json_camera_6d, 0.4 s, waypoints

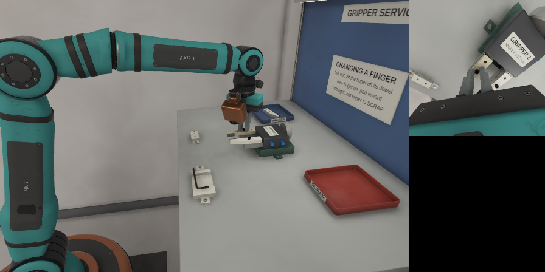R 138 -31 790, 6 88 48, 86 20 -47, 15. Base. Camera 1291, -6 -88 -47
{"arm": {"position": [0.138, -0.031, 0.790], "rotation": [0.504, -0.441, 0.743, 0.861, 0.195, -0.469], "gripper": 0.015}, "base": [0.000, 0.000, 0.000]}

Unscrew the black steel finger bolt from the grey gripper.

{"arm": {"position": [0.138, -0.031, 0.790], "rotation": [0.706, -0.376, 0.600, 0.705, 0.300, -0.642], "gripper": 0.015}, "base": [0.000, 0.000, 0.000]}
